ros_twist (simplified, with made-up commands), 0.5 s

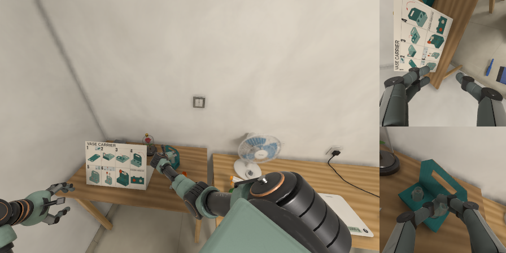R 673 -397 129, 43 -64 -64, -53 -75 39, 1, tips 0 -13 145, 12 -3 142, -12 14 146. L 611 125 320, 48 -33 -81, -71 40 -58, 50, tips 0 34 145, 12 -33 146, -12 -33 146. Base. Head -43 35. Camera 119 -60 829, 60 -56 -58, -68 -73 0

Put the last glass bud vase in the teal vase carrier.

right_twist: {linear: {x: -0.001, y: 0.003, z: -0.029}, angular: {x: 0.00, y: 0.00, z: -0.04}}
right_gripper: {position: 0.000}
right_thumb: {thumb_x: 0.000, thumb_y: 0.000, thumb_z: 0.000}
right_index: {index_x: 0.000, index_y: 0.000, index_z: 0.000}
right_middle: {middle_x: 0.000, middle_y: 0.000, middle_z: 0.000}
left_twist: {linear: {x: 0.000, y: 0.000, z: 0.000}, angular: {x: 0.00, y: 0.00, z: 0.00}}
left_gripper: {position: 0.049}
left_thumb: {thumb_x: 0.000, thumb_y: 0.000, thumb_z: 0.000}
left_index: {index_x: 0.000, index_y: 0.000, index_z: 0.000}
left_middle: {middle_x: 0.000, middle_y: 0.000, middle_z: 0.000}
cmd_vel: {linear: {x: 0.000, y: 0.000}, angular: {z: 0.000}}
head: {pan: 0.00, tilt: 0.00}
